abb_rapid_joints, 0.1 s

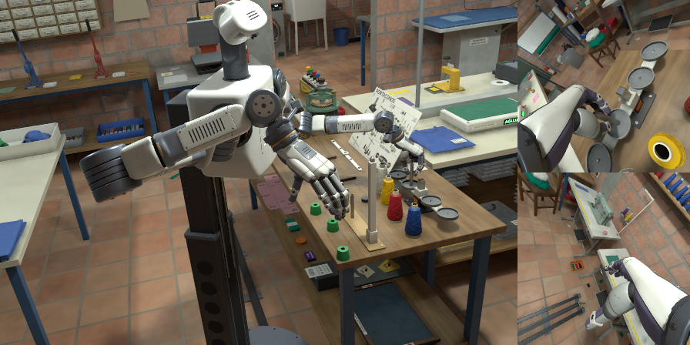R joints 65 110 -39 135 -92 79 -132, 359 -420 475, 0 -1 -100, 96 -29 0, 96, tips 15 -12 123, 21 106 124, 4 106 125, -13 107 122, -28 104 102. L joints 3 46 1 91 46 -58 0, 529 468 114, 1 0 -100, -100 0 -1, 11, tips 15 -33 125, 24 -60 125, 7 -59 125, -10 -41 66, -22 -39 59. Torso joints 830. Base. Camera 549 -1262 976, -31 84 -44, 95 30 -10
T_ROB_R: MoveAbsJ [65.4,109.9,-38.6,134.6,-91.5,78.5,-132.0], vmax, fine, tool0;
T_ROB_R: g_MoveTo 96.0;
T_ROB_R: Set_thumb [15.0,-12.0,123.1];
T_ROB_R: Set_index [21.1,105.7,124.2];
T_ROB_R: Set_middle [4.0,106.3,125.3];
T_ROB_R: Set_ring [-12.5,106.7,121.6];
T_ROB_R: Set_little [-28.1,104.4,102.2];
T_ROB_L: MoveAbsJ [3.1,45.6,1.4,91.3,45.8,-57.6,-0.3], vmax, fine, tool0;
T_ROB_L: g_MoveTo 11.1;
T_ROB_L: Set_thumb [14.7,-33.2,124.7];
T_ROB_L: Set_index [24.0,-59.7,125.0];
T_ROB_L: Set_middle [6.6,-59.0,125.4];
T_ROB_L: Set_ring [-9.9,-40.6,66.0];
T_ROB_L: Set_little [-21.5,-39.2,59.4];
Set_torso [829.8];
Set_base [0.0,0.0,0.0];

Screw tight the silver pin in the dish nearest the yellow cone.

T_ROB_R: Set_thumb [14.9,-12.0,123.1];
T_ROB_L: MoveAbsJ [3.0,46.2,1.2,90.8,47.9,-57.0,-2.8], vmax, fine, tool0;
T_ROB_L: g_MoveTo 7.6;
T_ROB_L: Set_thumb [14.7,-32.2,124.7];
T_ROB_L: Set_index [24.0,-55.6,126.0];
T_ROB_L: Set_middle [6.6,-54.0,125.4];
T_ROB_L: Set_ring [-9.9,-40.6,66.1];
T_ROB_L: Set_little [-20.9,-39.5,59.2];
Set_base [-0.1,0.2,0.0];
